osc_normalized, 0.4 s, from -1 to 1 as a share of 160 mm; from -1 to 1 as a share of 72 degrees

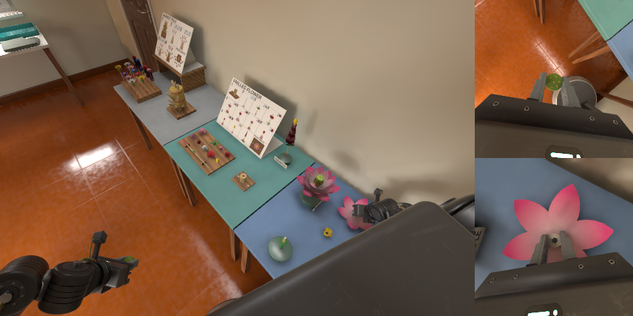R 281 -703 740, 32 -22 -92, -57 -82 0, 24. L 401 197 959, 36 -26 -90, -58 -82 1, 29. Base. Head -24 50. Camera 120 -31 1636, 59 -26 -77, -41 -91 0

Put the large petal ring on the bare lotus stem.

[0.004, 0.034, 0.398, -0.002, 0.001, 0.043, 1.00, 0.000, 0.000, 0.000, 0.000, 0.000, 0.000, 1.00, 0.000, 0.000, 0.000, 0.000, 0.000]
